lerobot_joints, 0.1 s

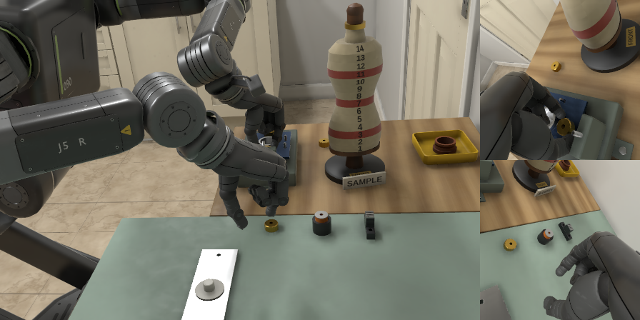R joints 116 80 -108 113 94 -50 -3, 473 -325 102, 0 0 -100, 82 57 0, 17, tips 15 24 124, 15 70 126, 7 43 74, -10 41 66, -22 39 60. L joints 101 -2 -99 92 68 -109 138, 466 -45 60, 0 0 -100, -69 -73 0, 12, tips 15 -27 124, 15 -65 125, 6 -43 73, -10 -40 65, -22 -39 59. Torso joints 185. Base. Camera 559 -919 518, -15 86 -48, 99 11 -10
{"right_j1.pos": 116.2, "right_j2.pos": 79.9, "right_j3.pos": -108.5, "right_j4.pos": 113.2, "right_j5.pos": 93.9, "right_j6.pos": -50.4, "right_j7.pos": -2.9, "right_grip.pos": 18, "right_thumb_x.pos": 14.8, "right_thumb_y.pos": 24.2, "right_thumb_z.pos": 124.4, "right_index_x.pos": 14.9, "right_index_y.pos": 69.5, "right_index_z.pos": 125.6, "right_middle_x.pos": 6.5, "right_middle_y.pos": 43.3, "right_middle_z.pos": 73.6, "right_ring_x.pos": -9.7, "right_ring_y.pos": 40.7, "right_ring_z.pos": 65.6, "right_little_x.pos": -21.5, "right_little_y.pos": 39.3, "right_little_z.pos": 59.6, "left_j1.pos": 101.4, "left_j2.pos": -2.0, "left_j3.pos": -99.3, "left_j4.pos": 92.1, "left_j5.pos": 68.1, "left_j6.pos": -108.7, "left_j7.pos": 138.3, "left_grip.pos": 13, "left_thumb_x.pos": 14.8, "left_thumb_y.pos": -26.8, "left_thumb_z.pos": 124.1, "left_index_x.pos": 15.2, "left_index_y.pos": -65.2, "left_index_z.pos": 125.4, "left_middle_x.pos": 6.5, "left_middle_y.pos": -43.5, "left_middle_z.pos": 73.5, "left_ring_x.pos": -10.0, "left_ring_y.pos": -40.2, "left_ring_z.pos": 64.9, "left_little_x.pos": -21.5, "left_little_y.pos": -39.3, "left_little_z.pos": 59.1, "t1.pos": 184.9, "forward.pos": 0.0, "left.pos": 0.0, "turn_left.pos": 0.0}

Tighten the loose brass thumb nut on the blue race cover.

{"right_j1.pos": 116.3, "right_j2.pos": 79.9, "right_j3.pos": -108.4, "right_j4.pos": 113.3, "right_j5.pos": 93.9, "right_j6.pos": -50.4, "right_j7.pos": -2.8, "right_grip.pos": 18, "right_thumb_x.pos": 15.0, "right_thumb_y.pos": 24.3, "right_thumb_z.pos": 124.5, "right_index_x.pos": 14.7, "right_index_y.pos": 69.4, "right_index_z.pos": 125.6, "right_middle_x.pos": 6.5, "right_middle_y.pos": 43.4, "right_middle_z.pos": 73.9, "right_ring_x.pos": -9.7, "right_ring_y.pos": 40.7, "right_ring_z.pos": 65.3, "right_little_x.pos": -21.4, "right_little_y.pos": 39.4, "right_little_z.pos": 59.6, "left_j1.pos": 101.0, "left_j2.pos": -2.7, "left_j3.pos": -98.8, "left_j4.pos": 90.5, "left_j5.pos": 69.0, "left_j6.pos": -110.2, "left_j7.pos": 140.1, "left_grip.pos": 11, "left_thumb_x.pos": 14.7, "left_thumb_y.pos": -26.6, "left_thumb_z.pos": 124.2, "left_index_x.pos": 15.2, "left_index_y.pos": -60.2, "left_index_z.pos": 125.4, "left_middle_x.pos": 6.4, "left_middle_y.pos": -43.7, "left_middle_z.pos": 74.4, "left_ring_x.pos": -10.3, "left_ring_y.pos": -40.6, "left_ring_z.pos": 65.8, "left_little_x.pos": -21.4, "left_little_y.pos": -39.4, "left_little_z.pos": 60.0, "t1.pos": 184.9, "forward.pos": 0.0, "left.pos": -0.1, "turn_left.pos": 0.0}
